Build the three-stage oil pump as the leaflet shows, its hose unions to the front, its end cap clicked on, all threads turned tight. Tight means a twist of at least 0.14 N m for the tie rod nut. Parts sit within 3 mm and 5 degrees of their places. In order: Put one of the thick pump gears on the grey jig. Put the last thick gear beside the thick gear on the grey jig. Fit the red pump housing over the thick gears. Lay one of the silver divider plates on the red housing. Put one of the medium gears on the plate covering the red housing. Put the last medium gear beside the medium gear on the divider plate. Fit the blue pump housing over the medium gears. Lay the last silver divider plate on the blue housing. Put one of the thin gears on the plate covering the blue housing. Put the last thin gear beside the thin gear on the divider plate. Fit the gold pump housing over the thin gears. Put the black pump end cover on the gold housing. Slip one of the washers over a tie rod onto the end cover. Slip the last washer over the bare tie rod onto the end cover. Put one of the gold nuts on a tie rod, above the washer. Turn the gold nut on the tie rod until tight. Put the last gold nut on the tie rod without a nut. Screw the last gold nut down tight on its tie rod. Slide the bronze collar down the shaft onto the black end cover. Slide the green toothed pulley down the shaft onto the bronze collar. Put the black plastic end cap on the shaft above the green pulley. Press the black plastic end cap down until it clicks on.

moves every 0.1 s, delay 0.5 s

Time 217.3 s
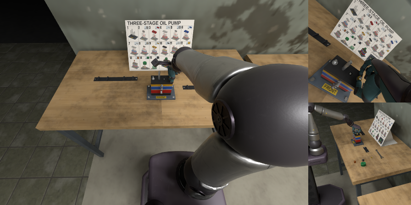C555 R525622373500600500498500600006t514532606i523562607m507545569r490542562l478540556e533531266

Rt507506498
Ri496494497
Rt508506496
Ri496494496
R500501499t507507496i496494496
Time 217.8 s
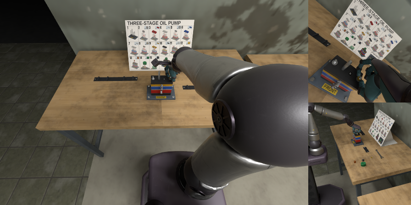C555 R526621373500600500498500600000t509536607i526555607m507545569r490542562l478540556e533531266

Rt506507496i496494496
Rt506508496
Ri498493496
Rt504508496
Rt502499499i498502499
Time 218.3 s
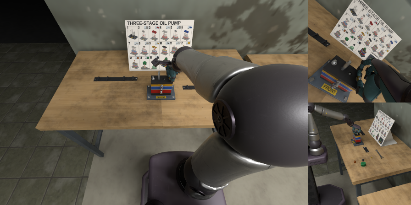C555 R526621373500600500498500600001t515534607i523556608m507545569r490542562l478540556e533531266

Rt502498499i499505499
Rt500497499i500505499
Rt496498500i504503500
Rt491500500i508499500
Rt490502500i510496500
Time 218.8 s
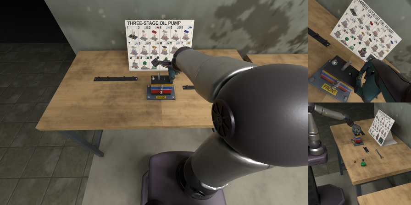C555 R526622373500600500498500600002t519534606i518558608m507545569r490542562l478540556e533531266

Rt492503500
Rt498505500i501494499
Rt503508499i496492498
Rt506509498i494491497
Rt507507498
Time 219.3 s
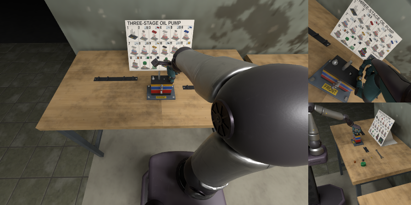C555 R525622373500600500498500600005t512532606i526561607m507545569r490542562l478540556e532531266

hold
Rt507506497i497494497
Rt506506496i496494496
Rt506507496
Rt506507496i496494496
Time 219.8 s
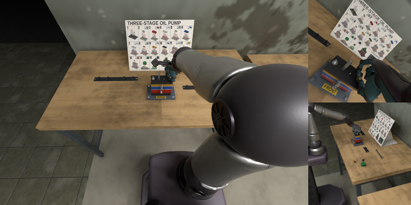C555 R525622373500600500498500600000t510536607i525555607m507545569r490542562l478540556e533531266

Rt506508496
Rt505508496
Rt504508496i500493496
Rt502499499i499501499
Rt502498499i499504499
